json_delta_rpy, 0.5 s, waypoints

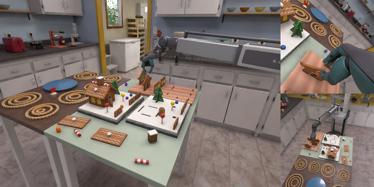R 920 103 137, 0 0 -100, 96 29 0, 21, tips 15 30 122, 24 66 123, 6 66 123, -9 32 78, -18 32 71. Base. Camera 178 877 452, 66 -63 -41, -69 -73 1

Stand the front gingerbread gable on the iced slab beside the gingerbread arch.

{"arm": {"position": {"x": 7.0, "y": -7.6, "z": -4.5}, "rotation": {"roll": 0.0, "pitch": 0.0, "yaw": 2.8}, "thumb": {"thumb_x": 0.1, "thumb_y": -0.1, "thumb_z": 0.0}, "index": {"index_x": 0.0, "index_y": -0.6, "index_z": -0.3}, "ring": {"ring_x": -0.1, "ring_y": -0.1, "ring_z": -0.4}, "little": {"little_x": -0.1, "little_y": 0.6, "little_z": 0.1}}, "base": {"forward": 0.1, "left": 0.0, "turn_left": 0.0}}
